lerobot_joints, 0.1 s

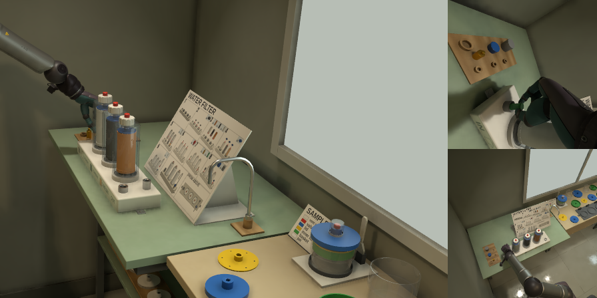R joints -62 45 -45 96 2 15 6, 596 203 95, 14 -40 -91, 94 33 0, 3, tips 15 33 124, 16 58 125, 6 45 63, -10 43 56, -22 42 50. Torso joints 627. Base. Camera 90 -1597 744, 46 82 -35, 89 -46 8
{"j1.pos": -62.0, "j2.pos": 44.9, "j3.pos": -45.1, "j4.pos": 96.1, "j5.pos": 1.9, "j6.pos": 14.9, "j7.pos": 6.4, "grip.pos": 3, "thumb_x.pos": 15.2, "thumb_y.pos": 33.1, "thumb_z.pos": 123.9, "index_x.pos": 15.9, "index_y.pos": 57.8, "index_z.pos": 125.1, "middle_x.pos": 6.5, "middle_y.pos": 44.9, "middle_z.pos": 62.6, "ring_x.pos": -9.9, "ring_y.pos": 42.6, "ring_z.pos": 56.0, "little_x.pos": -21.8, "little_y.pos": 41.7, "little_z.pos": 50.5, "t1.pos": 626.9, "forward.pos": 0.0, "left.pos": 0.0, "turn_left.pos": 0.0}

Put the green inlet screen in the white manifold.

{"j1.pos": -61.9, "j2.pos": 45.5, "j3.pos": -44.9, "j4.pos": 96.3, "j5.pos": 2.1, "j6.pos": 14.2, "j7.pos": 6.6, "grip.pos": 0, "thumb_x.pos": 16.1, "thumb_y.pos": 43.3, "thumb_z.pos": 121.1, "index_x.pos": 17.8, "index_y.pos": 48.1, "index_z.pos": 122.3, "middle_x.pos": 6.4, "middle_y.pos": 44.9, "middle_z.pos": 62.5, "ring_x.pos": -10.4, "ring_y.pos": 42.1, "ring_z.pos": 56.7, "little_x.pos": -21.4, "little_y.pos": 41.7, "little_z.pos": 50.3, "t1.pos": 626.9, "forward.pos": -0.1, "left.pos": 0.0, "turn_left.pos": 0.0}
